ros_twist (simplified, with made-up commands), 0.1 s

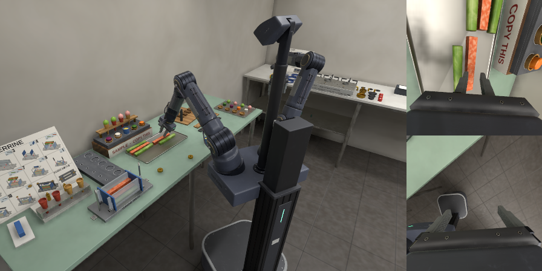R 386 -407 315, 0 0 -100, 0 -100 0, 110. L 602 318 58, 40 22 -89, 78 43 46, 27. Base. Camera -797 742 888, 77 -40 -50, -44 -90 3

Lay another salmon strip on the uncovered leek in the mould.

right_twist: {linear: {x: 0.000, y: 0.000, z: 0.000}, angular: {x: 0.00, y: 0.00, z: 0.00}}
right_gripper: {position: 0.110}
left_twist: {linear: {x: -0.001, y: -0.002, z: -0.032}, angular: {x: 0.00, y: 0.00, z: 0.00}}
left_gripper: {position: 0.027}
cmd_vel: {linear: {x: 0.000, y: 0.000}, angular: {z: 0.00}}
